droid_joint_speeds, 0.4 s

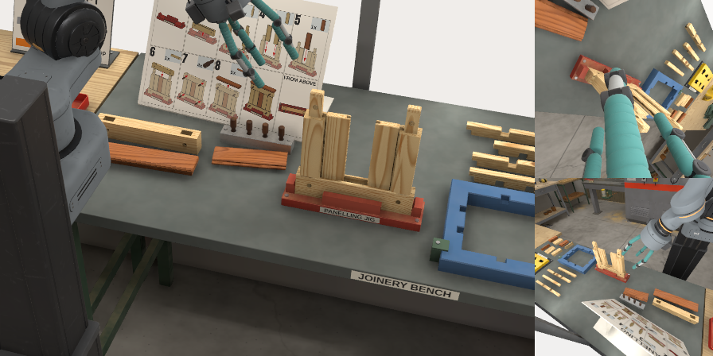R joints -2 31 15 135 -80 30 -45, 466 -273 1078, 9 -53 -85, 96 -20 22, 82. Torso joints 867. Base. Camera -828 -593 1914, 74 18 -64, 26 -97 3

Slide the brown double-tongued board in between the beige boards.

[-0.20, -0.12, 0.25, 0.18, -0.85, 0.22, 0.08, 0.36, 0.000, 0.000, 0.000, 0.000]
